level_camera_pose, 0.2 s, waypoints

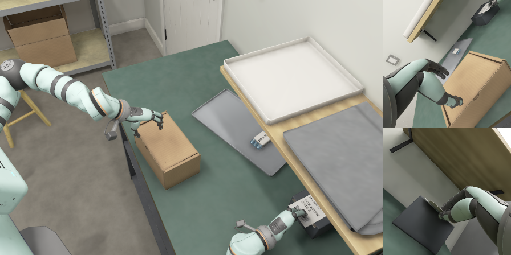R 316 936 458, 76 50 41, 44 -87 23, 0, tips 13 33 105, 18 45 106, 4 46 106. L -123 842 690, 15 98 9, -91 17 -37, 58, tips 13 -4 105, 17 -75 105, 3 -75 105. Base. Camera 1856, 1 77 64, 100 -1 0
R579734365576550541544413523000t500500500i500500500m500500500 L469711422515598509409517463058t500500500i500500500m500500500 B500500500

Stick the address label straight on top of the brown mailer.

Rt503522489i498485492m500491495 L470711423515599509409517463059t500500501
